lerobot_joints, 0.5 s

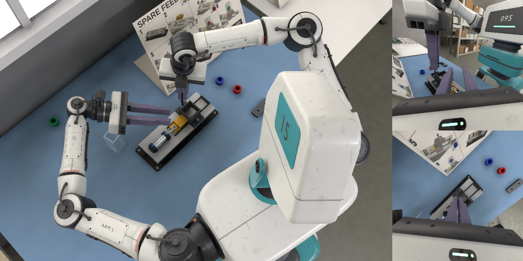R joints 111 12 -104 84 -69 83 107, 470 -20 148, 0 0 -100, -63 -77 0, 4. L joints 64 37 -68 70 -31 92 -77, 424 67 165, -52 -84 -17, -84 47 25, 30. Torso joints 306. Base. Camera 0 277 1197, 30 -24 -92, -53 -85 4
{"right_j1.pos": 110.8, "right_j2.pos": 12.3, "right_j3.pos": -104.1, "right_j4.pos": 83.8, "right_j5.pos": -68.8, "right_j6.pos": 83.4, "right_j7.pos": 107.2, "right_grip.pos": 3, "left_j1.pos": 64.4, "left_j2.pos": 36.9, "left_j3.pos": -67.7, "left_j4.pos": 69.9, "left_j5.pos": -31.2, "left_j6.pos": 92.4, "left_j7.pos": -76.9, "left_grip.pos": 23, "t1.pos": 305.8, "forward.pos": 0.0, "left.pos": 0.0, "turn_left.pos": 0.0}

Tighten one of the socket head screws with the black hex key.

{"right_j1.pos": 106.4, "right_j2.pos": 13.3, "right_j3.pos": -98.1, "right_j4.pos": 84.0, "right_j5.pos": -73.9, "right_j6.pos": 87.5, "right_j7.pos": 47.9, "right_grip.pos": 0, "left_j1.pos": 64.4, "left_j2.pos": 36.9, "left_j3.pos": -67.7, "left_j4.pos": 69.9, "left_j5.pos": -31.2, "left_j6.pos": 92.4, "left_j7.pos": -76.9, "left_grip.pos": 23, "t1.pos": 305.8, "forward.pos": -0.1, "left.pos": 0.0, "turn_left.pos": 0.0}
